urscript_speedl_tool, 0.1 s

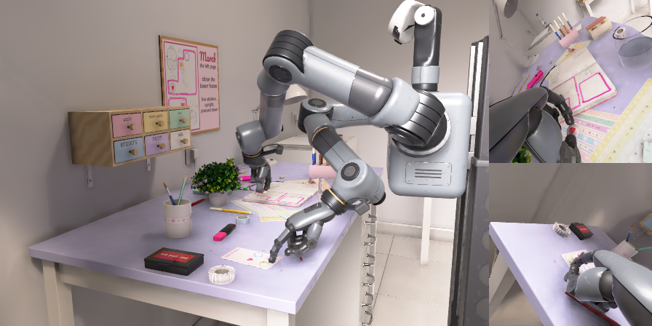R 118 373 863, -11 99 0, -99 -11 4, 0, tips 35 77 95, 30 110 120, 6 40 65, -13 38 59. L 53 319 1274, 0 100 -1, -23 -1 -97, 5, tips 17 -30 108, 25 -60 109, 6 -43 73, -13 -40 65. Base. Camera 376, 0 17 98, 100 2 0

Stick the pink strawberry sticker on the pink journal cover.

speedl(in_tool([0.000, 0.000, 0.000, 0.00, 0.00, 0.00]), a=5) # right
rq_move(255) # right
set_thumb([0.000, 0.000, 0.000]) # right
set_index([0.000, -0.013, 0.006]) # right
set_middle([0.000, 0.000, 0.000]) # right
set_ring([0.000, 0.000, 0.000]) # right
speedl(in_tool([0.011, -0.208, 0.032, 0.01, 0.00, -0.08]), a=5) # left
rq_move(245) # left
set_thumb([0.000, 0.000, 0.000]) # left
set_index([0.000, 0.000, 0.000]) # left
set_middle([0.000, 0.000, 0.000]) # left
set_ring([0.000, 0.000, 0.000]) # left
set_base([0.000, 0.000, 0.00])
